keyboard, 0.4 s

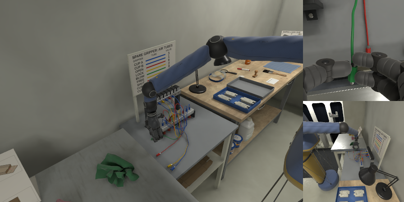R -35 832 837, 4 99 -9, 49 -10 -87, 2, tips 0 -14 158, 15 7 161, -15 13 160. Base. Camera 941, -4 54 84, 100 7 0

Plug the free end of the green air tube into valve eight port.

> d14 r97 w36 i1 e18 j1 x2 thumb 0 1 0 index 0 -1 -1 middle 0 -2 -1
